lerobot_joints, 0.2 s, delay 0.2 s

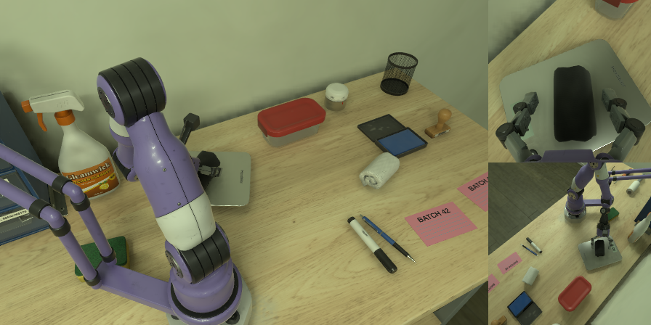R joints -58 18 144 40 -5 -122, 279 135 57, 72 -5 -70, -8 -100 -1, 82. Camera -241 -161 666, 66 24 -71, 33 -94 -2
{"j1.pos": -57.9, "j2.pos": 17.6, "j3.pos": 143.8, "j4.pos": 39.5, "j5.pos": -5.5, "j6.pos": -122.3, "grip.pos": 99}

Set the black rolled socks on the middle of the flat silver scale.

{"j1.pos": -57.8, "j2.pos": 0.3, "j3.pos": 141.3, "j4.pos": 40.0, "j5.pos": 9.7, "j6.pos": -135.0, "grip.pos": 99}
